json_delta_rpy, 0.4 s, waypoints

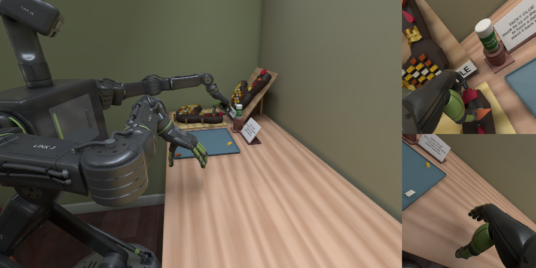R 401 71 87, -1 0 -100, 98 20 -1, 88, tips 15 -5 124, 21 98 125, 4 98 126, -12 99 122, -28 99 105. L 491 646 51, -13 -2 -99, -95 -28 14, 19, tips 17 -23 107, 17 -69 108, 6 -45 64, -10 -42 58, -22 -42 52. Base. Camera 538 -524 461, -13 90 -41, 99 13 -4

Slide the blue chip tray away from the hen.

{"right": {"position": {"x": -0.6, "y": -0.5, "z": 0.4}, "rotation": {"roll": 0.3, "pitch": -0.1, "yaw": -0.5}, "thumb": {"thumb_x": 0.1, "thumb_y": -0.3, "thumb_z": 0.0}, "index": {"index_x": -0.1, "index_y": -0.4, "index_z": -0.2}, "middle": {"middle_x": 0.0, "middle_y": 0.0, "middle_z": -0.1}, "ring": {"ring_x": 0.0, "ring_y": -0.2, "ring_z": 0.0}, "little": {"little_x": 0.1, "little_y": 0.9, "little_z": -0.1}}, "left": {"position": {"x": -2.2, "y": 1.1, "z": 26.1}, "grip": 0.19, "thumb": {"thumb_x": 0.0, "thumb_y": -0.4, "thumb_z": -0.7}, "index": {"index_x": 0.0, "index_y": -0.2, "index_z": 0.0}, "middle": {"middle_x": 0.0, "middle_y": 1.0, "middle_z": 9.5}, "ring": {"ring_x": 0.1, "ring_y": 3.2, "ring_z": 5.6}, "little": {"little_x": 0.0, "little_y": 1.1, "little_z": 5.0}}, "base": {"forward": 0.0, "left": -0.1, "turn_left": 0.0}}
